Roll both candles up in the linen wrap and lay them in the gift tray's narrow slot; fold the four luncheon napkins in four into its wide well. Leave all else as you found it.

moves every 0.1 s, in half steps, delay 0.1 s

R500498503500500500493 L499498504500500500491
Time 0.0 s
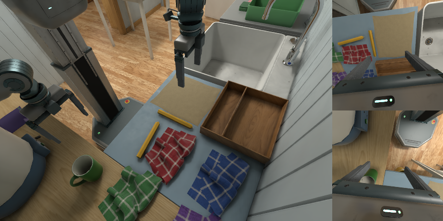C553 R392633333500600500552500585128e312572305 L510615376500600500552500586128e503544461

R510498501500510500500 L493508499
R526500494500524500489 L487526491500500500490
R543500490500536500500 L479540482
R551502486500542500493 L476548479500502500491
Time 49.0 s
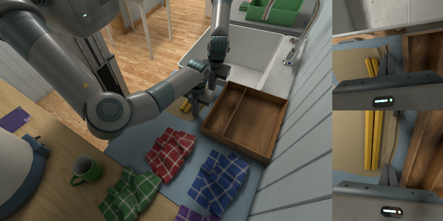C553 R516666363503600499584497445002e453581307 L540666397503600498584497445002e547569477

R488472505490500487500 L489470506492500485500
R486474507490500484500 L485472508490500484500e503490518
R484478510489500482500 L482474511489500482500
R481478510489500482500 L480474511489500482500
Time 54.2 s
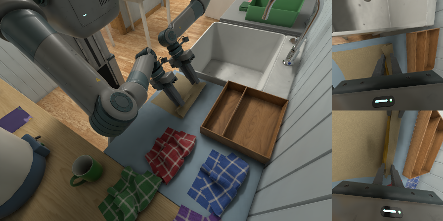C553 R499660374548583471569444454027e456583312 L521660409548583471569444454027e538584494

R483470507500500500503e524468502 L485470508500500500503
R483474507 L482474508
R482482508502500501500 L482482508502500501500
R477490512505500510500 L477490512505500510500e508486494
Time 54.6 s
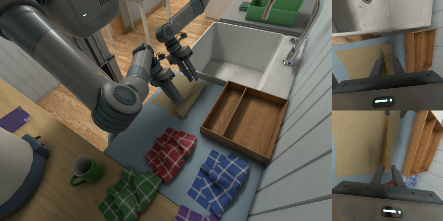C553 R497655375548583471569444454030e459579313 L518655410548583471569444454030e538583494

R474498515511502518500 L474498515511500518500e514478493
R469502518515502526500 L470500516515500526500
R467502519518500528500 L469502518518500528500
R463502521518500528500 L467502519518500528500
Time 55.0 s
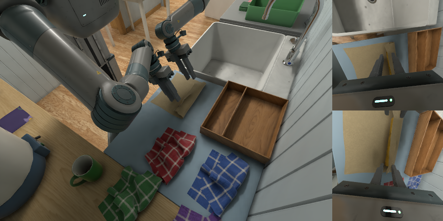C553 R493655378539589476574455451030e458578311 L515655413539589476574454451030e541579493

R462502523518500528500 L465502520518500528500
R459504526518500528500 L462504523518500528500
R457504526518500528500 L461502524518500528500
R455504527518500528500 L459504526519500530500
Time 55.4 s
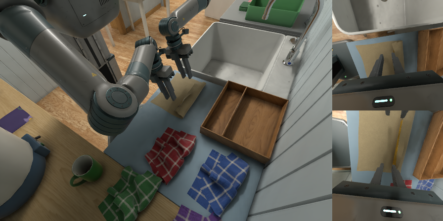C553 R487656382523596486580473447030e457577309 L509656416524596485580472447030e542576493

R454502529518500528500 L458502524518500528500
R453502530518500528500 L457502526518500528500
R454502529516500527500 L457502526516500527500
R466502521511500520500 L467502519511500520500
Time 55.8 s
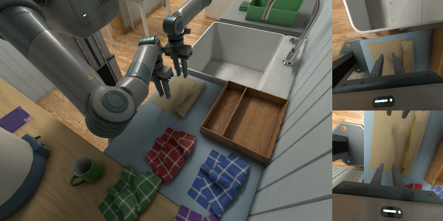C553 R479656386507600496583492445030e455578308 L502656421507600496583492445030e543574493

hold
hold
hold
hold
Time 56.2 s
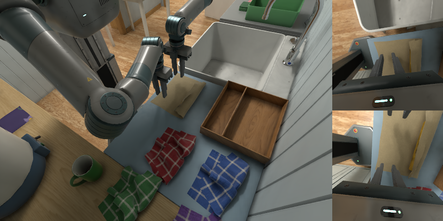C553 R476657389500600500584500445030e455578308 L499657422500600499584500445030e543574493

hold
hold
R497500497
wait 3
R486506507 L488508505
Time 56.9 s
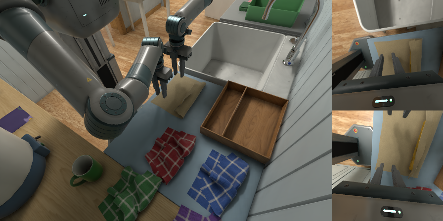C553 R476657388500600500584500445030e455579307 L499657422500600499584500445030e543574493

R477516514 L480516511
R470522519e496518510 L473524516
R472524518501500498500 L474524515
R478522513 L480524511502498501500
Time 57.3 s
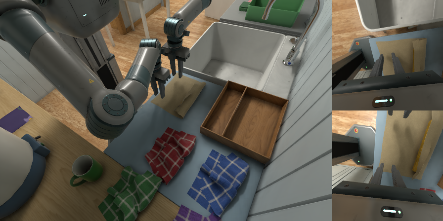C553 R473660391500600500584500445030e454581309 L496660424500600499584500445030e542577494

R484522510 L485522508
R490522505 L492520503
R493520502 L493520502
R497520500 L497518500
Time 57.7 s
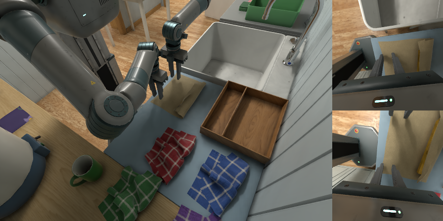C553 R471664392500600500584500445030e453584310 L494664425499600500584501446030e540579494

R497518500 L497518500
R497518500 L498516499
R497514500 L497514500
R497510500 L497510500
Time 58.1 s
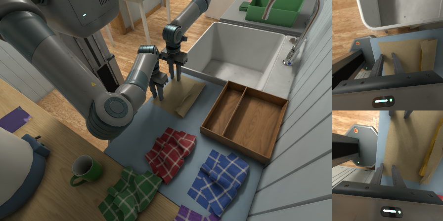C553 R471667392500600500584500445030e452586311 L494667425500600500584500446030e539581494

hold
hold
R500500497500500500494 L501500498501500498494
R504500495 L503500497
R505502494500500500493 L505500494500500500493
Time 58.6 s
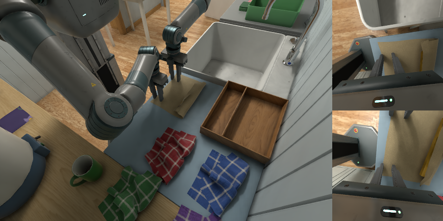C553 R471668392500600500584500445024e452586311 L495668425500600500584500446024e539581494

R508500494500500500493 L507500495500500500493
R507500495 L507500495
R507500495500500500494 L507500495500500500494
R504500495
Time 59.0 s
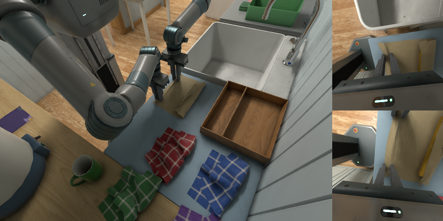C553 R472668391500600500584500445011e452585310 L496668425500600500584501446011e540580494

R504500495500500500497 L505500497498500499497
R504502495 L505500497
R504502495498500499497 L505500497501500498497
L504500498501500498500
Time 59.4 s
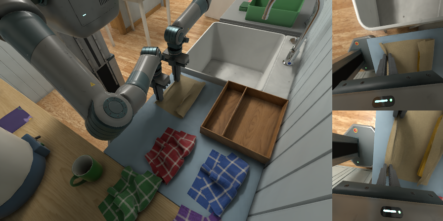C553 R473668391500600501584500446006e452585310 L497668424500600500584500446002e540580494

R501500496 L504500498501500498505
hold
R500502497500500500497 L501500498500500500497
R498502499500500500504
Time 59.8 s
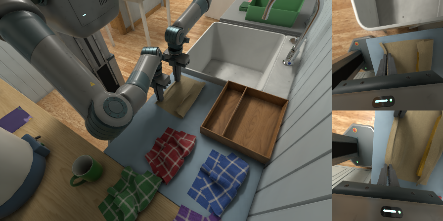C553 R473668390500600500584500446002e452585310 L497668424500600500584500446004e540580493

R497502497500500500504
hold
hold
L500500500501500498504
hold
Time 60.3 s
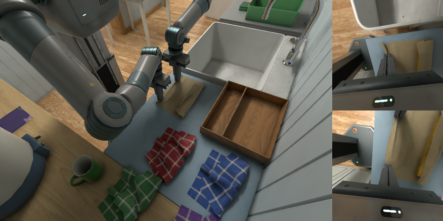C553 R473668390500600501584500446002e452585310 L497668423499600500584501445002e540580493

hold
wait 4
R500490497 L502490501e507490498
R500478497 L502480501e510484498
R501468496 L503470500
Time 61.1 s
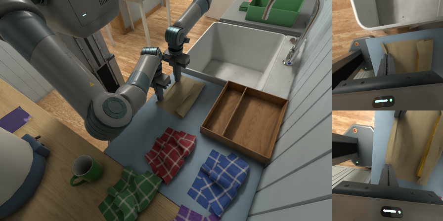C553 R474667390500600501584500446002e452584309 L497667423500600500584500445002e541579493

R500462497 L501464498500500500500
R502458494 L505460497
R507456492 L508456494
R511452491 L512454492
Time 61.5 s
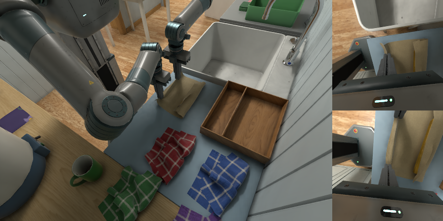C553 R474661390501600501584500446002e454581308 L498661423500600500584500445002e542576493

R512452489 L513456490
R509464489 L509468492
L503482497
hold
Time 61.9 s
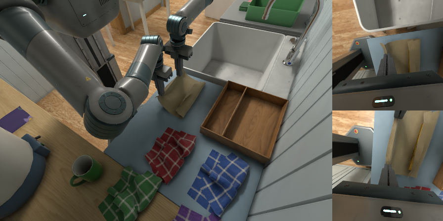C553 R477654388500600501584500446002e455576307 L500655422499600500584500445002e544572492

hold
hold
R505480494502500501500 L508484494
R513460488502500504500e510464488 L519468487503500503500
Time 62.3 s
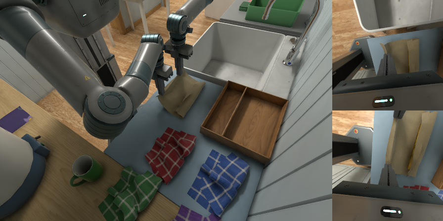C553 R477653388500600501584500446002e455576306 L500654421499600500584500445002e544572492

R523446483e513452482 L527456481
R525446480503500505500 L530458481505500504500
R528452479503500505500 L531462479505500504500
R531458476503500505500 L532468478503500505500
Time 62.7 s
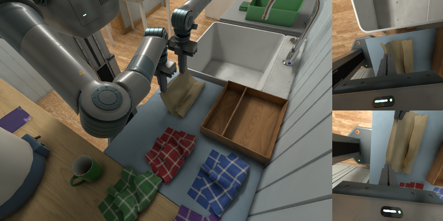C553 R482644385498600503584503446002e457568303 L506647418497600502584503445002e547566490

R534468476502500507500 L535472478505500507500
R538474472503502508500 L537476476505500507500
R542478470503500508500 L539482476505500507500
R546480465505500510500 L541484474505500507500
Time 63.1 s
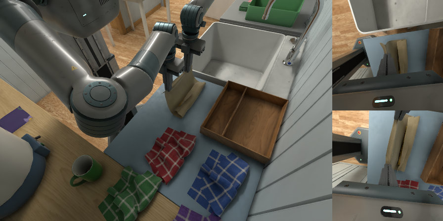C553 R488640381493600505584508446002e457564301 L512643414493600504583508446002e548562488

R548484465505500507500 L542488473506500508500
R548490465505500510500 L542492473506500508500
R548496465505500510500 L542498473506500508500
R548502465505500510500 L542502473506500508500
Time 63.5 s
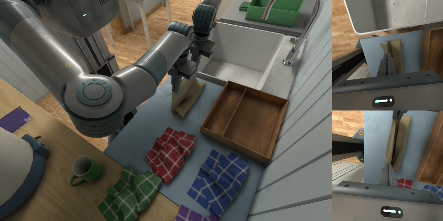C553 R497638375488599508583515446002e457561300 L519642409487599507583515446002e550560485

R548510465505500510500 L542508473506500508500
R548516465505500510500 L541512474506500508500e503498463
R546520468505500510500 L539518476506500508500e501502462
R542524470505500510500 L537520476506500508500e500506460
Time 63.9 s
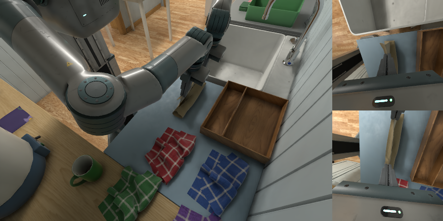C553 R505640370482598512582522447002e459561302 L526644405482598511582521447002e550560480

R538528472505500510500 L534524479508500509500e497512463
R535532475503500508500 L530526481508500509500e496514462
R531538476505500510500 L527532484506500508500e494518461
R530542478505500510500 L523536486506500508500e493518462
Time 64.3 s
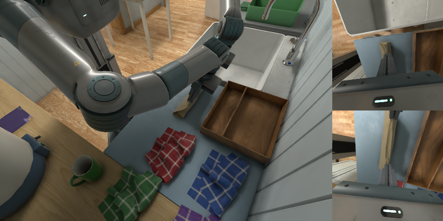C553 R512645365476596515580528448002e461564305 L532648401476596515580528448002e550562474

R524546481506500508500 L520538489506500508500
R520548483505500507500 L518540489505500510500
R515552486503500508500 L515542492505500510500
R512554489505500510500 L511544494506500508500
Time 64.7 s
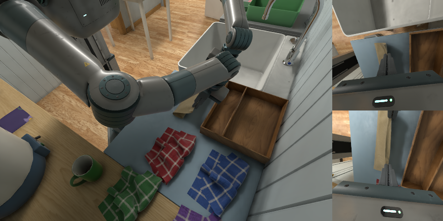C553 R516653363471594519579534449002e463568310 L535654398470594517579535449002e548565468

R508554491505500510500 L508544497508500509500
R505552494505500510500 L504542498508500509500
R501542496503500508500 L500538500506500508500
R496534499502498507500 L495532503
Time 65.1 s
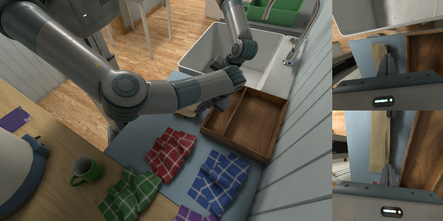C553 R518661362466591522576541450002e465573316 L537662398464591521576541450002e546570462

R490526502500498506500 L492524506503502503500
R489518504502500504500 L491516508503500503500
R490510502 L492510506503500503500
hold
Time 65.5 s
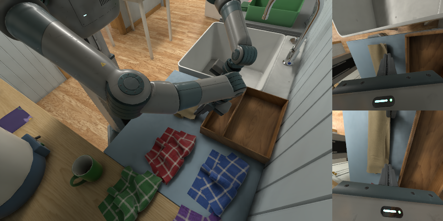C553 R517665362463590523575544451002e466575319 L536665399463590522576543451002e545572461

hold
hold
R496500499499500502512 L497498503500502500512
hold
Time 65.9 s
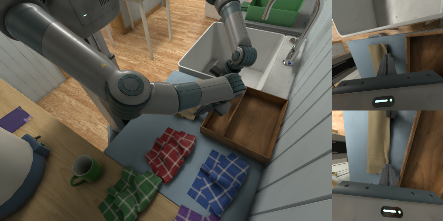C553 R517665362463590523575544451002e466575319 L536666399462590523575544451014e544573461

L497498500
hold
hold
hold
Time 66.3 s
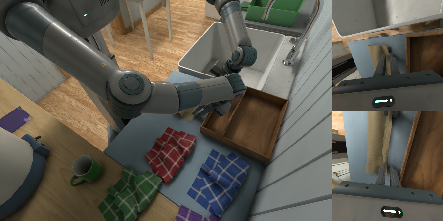C553 R517666362462590523575544451014e466575320 L536666399462590523575544450014e544573461

hold
hold
hold
R496496502
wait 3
R505486497 L504486495
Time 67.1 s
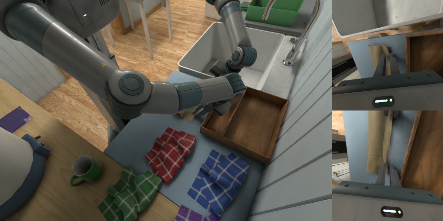C553 R516665362462590523575544451014e466575319 L536666399462590523575544450014e544573461

R511474494 L509474492
R512466492 L512466492
R509468492500500497500 L510468495500500497500
R505472494494500489500 L505472497495500488500
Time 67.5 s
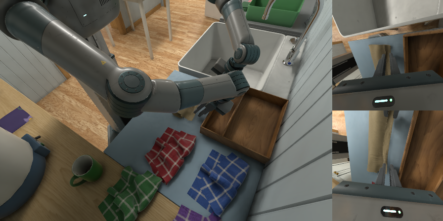C553 R519661361463590523575544450014e467573319 L537661398463590523575544450014e545570461

R501478496487500478500 L503478497489500480500
R496482502481500470500 L498482499482500472500e515474547
R490484505481500467500 L495484503481500467500
R487484510481500467500 L490486505481500467500
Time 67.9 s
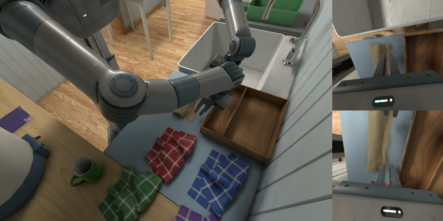C553 R519658361476596514580528447014e463569311 L538658397476596515580528447014e548566468

R480488511481500467500 L485488508481500467500
R474490515481500467500 L480490511481500467500
R472492518482500469500 L475492513481500470500
R476494516488500477500 L478494510486500480500
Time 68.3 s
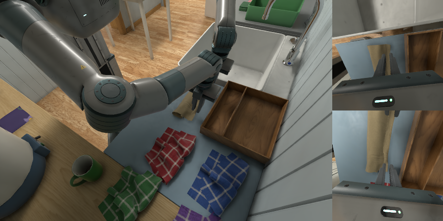C553 R515656363495600503583506445014e459567305 L536657399495600504584506445014e549565477

hold
hold
hold
L498498499500500500500
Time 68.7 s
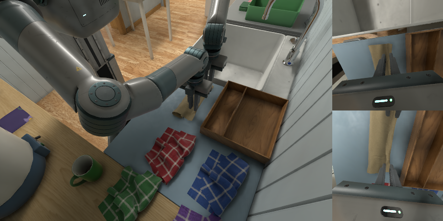C553 R514656364501600500584500445014e458567303 L534657400500600500584501445014e548565480

hold
R490500505500500500497 L492498503498500499497
R480504511 L484504510
R470508516 L478508513
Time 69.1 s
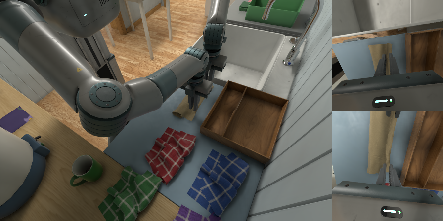C553 R513657365500600500584500445011e458567303 L533657400500600500584500445011e548565480

R469512518 L478512513
R473512516500500500497 L481514510500500500497
R478514513 L483514507
R484516510 L489514504
